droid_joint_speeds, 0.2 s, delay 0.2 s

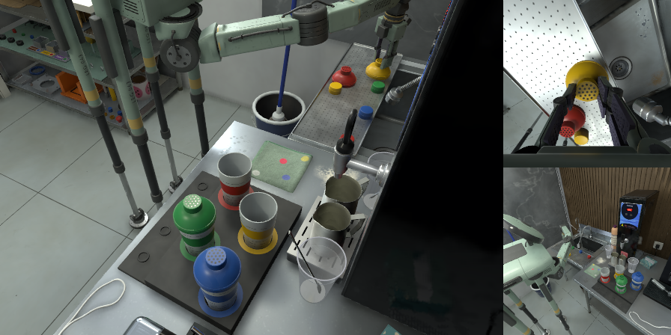R joints -34 100 -99 43 -76 91 7, 615 572 860, 0 0 -100, 94 -35 0, 36. Torso joints 612. Base. Camera 980 -653 1578, -42 54 -73, 79 61 0

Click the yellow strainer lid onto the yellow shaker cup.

[0.60, 0.31, 0.04, 0.82, 0.27, -0.02, 0.21, 1.00, 0.000, 0.000, 0.000, 0.00]
